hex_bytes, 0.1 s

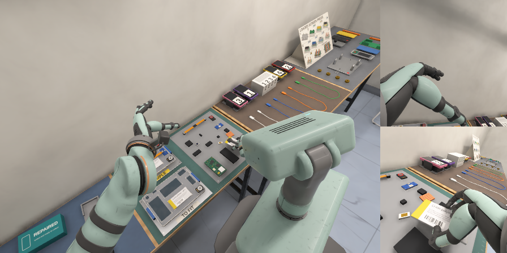R 174 892 688, -42 85 32, 60 0 80, 28, tips 14 12 91, 13 68 92, 5 37 55. L -101 379 399, 54 37 75, 73 24 -64, 81, tips 13 10 103, 18 -89 104, 3 -89 105. Base. Camera 942, -5 73 68, 100 7 0

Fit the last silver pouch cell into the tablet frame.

86F6FA8348727F2730D5E8008008008008008008008008007FE8017FC800800800000800800800800800800800800800800800800
